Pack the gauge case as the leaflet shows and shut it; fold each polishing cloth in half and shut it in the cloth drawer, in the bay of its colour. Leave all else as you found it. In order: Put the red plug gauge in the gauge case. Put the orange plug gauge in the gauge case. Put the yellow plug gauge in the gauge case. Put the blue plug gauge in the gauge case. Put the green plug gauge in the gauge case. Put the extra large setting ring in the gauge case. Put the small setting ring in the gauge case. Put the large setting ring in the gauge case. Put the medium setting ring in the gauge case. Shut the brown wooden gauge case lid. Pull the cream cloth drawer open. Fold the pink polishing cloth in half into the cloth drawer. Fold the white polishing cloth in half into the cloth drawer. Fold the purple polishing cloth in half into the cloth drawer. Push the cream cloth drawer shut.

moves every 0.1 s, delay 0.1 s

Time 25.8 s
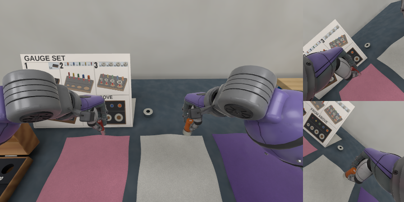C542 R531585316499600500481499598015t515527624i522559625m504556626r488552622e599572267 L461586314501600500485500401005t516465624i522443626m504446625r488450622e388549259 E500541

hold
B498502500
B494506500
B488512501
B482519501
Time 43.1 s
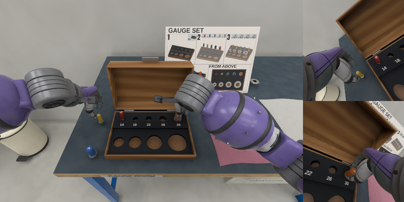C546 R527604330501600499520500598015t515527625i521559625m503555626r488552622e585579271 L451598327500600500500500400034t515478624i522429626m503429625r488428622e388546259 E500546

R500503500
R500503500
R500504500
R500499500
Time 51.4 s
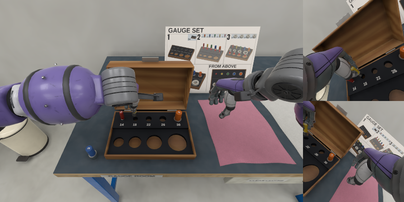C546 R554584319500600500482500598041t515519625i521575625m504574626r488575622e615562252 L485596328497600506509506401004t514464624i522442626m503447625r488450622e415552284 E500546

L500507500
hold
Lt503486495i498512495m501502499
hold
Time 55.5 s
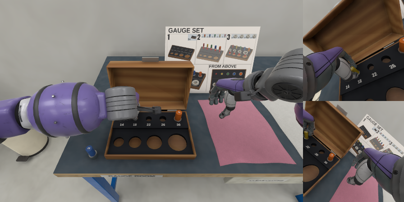C546 R554584319500600500482500598041t515519625i521575625m504574626r488575622e615562252 L485605328499600507509508401016t515469624i521437626m504440625r488445622e414557282 E500546

Li500491500m500489500r500484500
Li500496500
hold
hold
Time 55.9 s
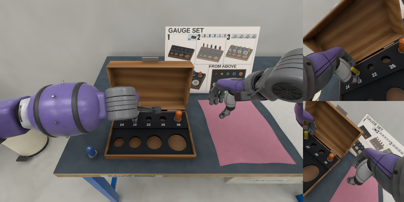C546 R554584319500600500482500598041t515519625i521575625m504574626r488575622e615562252 L485605328499600508509508401037t514480624i521427625m504427625r488426622e414557282 E500546

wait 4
L500496500
L500491500
L499483500
L499476500
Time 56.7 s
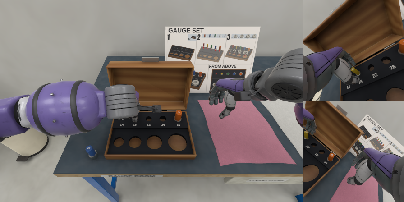C546 R554584319500600500482500598041t515519625i521575625m504574626r488575622e615562252 L485603328499600508509508401038t514480624i521427625m504427625r488426622e414556282 E500546

L495476498500503500500
L491481494499506500500
L485489491499509500500
L481497488498511500500
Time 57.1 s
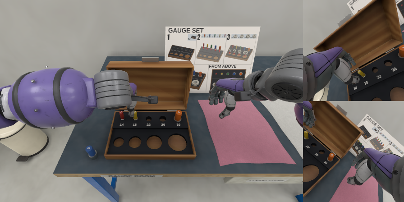C546 R554584319500600500482500598041t515519625i521575625m504574626r488575622e615562252 L483593327499600507505507400038t514480624i521427625m504427625r488426622e410551282 E500546

L479500487498513500500
L480501488498513500500
L480501488498513501500
L480500488498513500500
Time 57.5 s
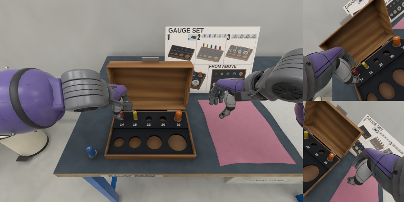C546 R554584319500600500482500598041t515519625i521575625m504574626r488575622e615562252 L475592322500600505487505401038t514480624i521427625m504427625r488426622e398548272 E500546

L479500488498513500500
L478500487498513500500
L478500487498513500500
L478500488498512500500
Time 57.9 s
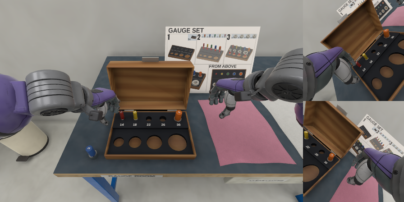C546 R554584319500600500482500598041t515519625i521575625m504574626r488575622e615562252 L466593316500600502467502406038t514480624i521427625m504427625r488426622e388544261 E500546

L481501486498512500500
L483503481499513500500
L485506475499513500500
L488508470499513500500
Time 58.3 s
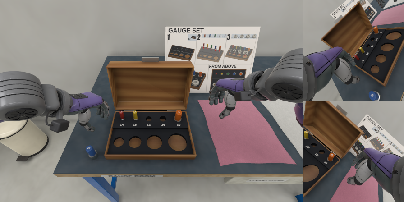C546 R554584319500600500482500598041t515519625i521575625m504574626r488575622e615562252 L457593309500600500450501413038t514480624i521427625m504427625r488426622e381540248 E500546

L491509470500512500500
L492509473500510500500
L494506481500507500500
L497504487499505500500
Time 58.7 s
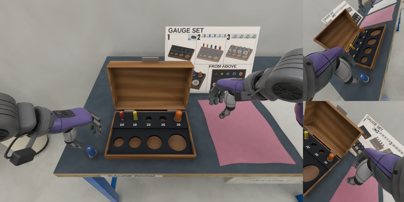C546 R554584319500600500482500598041t515519625i521575625m504574626r488575622e615562252 L453597297500600500435500424038t514480624i521427625m504427625r488426622e377537235 E500546

L498502493
hold
hold
hold
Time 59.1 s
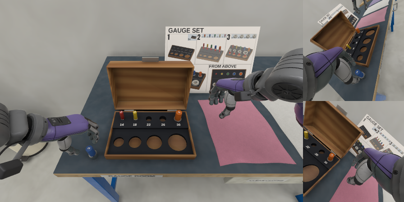C546 R554584319500600500482500598041t515519625i521575625m504574626r488575622e615562252 L452598293500600500432500427038t514480624i521427625m504427625r488426622e376536232 E500546

L500510500
L500519500
L500522500
L500520501
